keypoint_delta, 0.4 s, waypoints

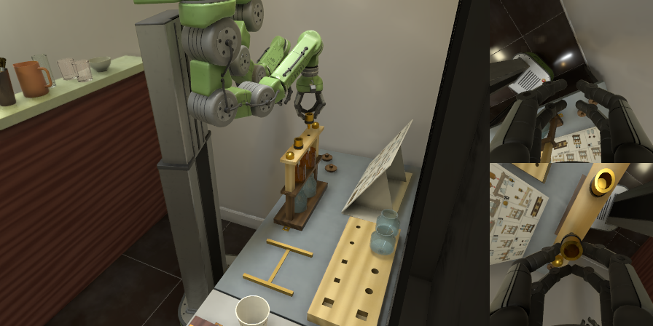R 204 544 1250, 0 100 0, -100 0 -3, 24, tips 19 -19 146, 18 21 146, -18 6 141, -18 -6 141. L 130 631 1617, 0 100 0, 82 0 57, 14, tips 18 15 147, 18 -15 147, -18 -15 146, -18 15 146. Base. Camera 878, -3 51 86, 100 6 0

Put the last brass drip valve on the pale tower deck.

R500511500484501501513501502t500517493i500476490m500493497r500507497 L500500500t500500500i500500500m500499500r500500500 B500500500
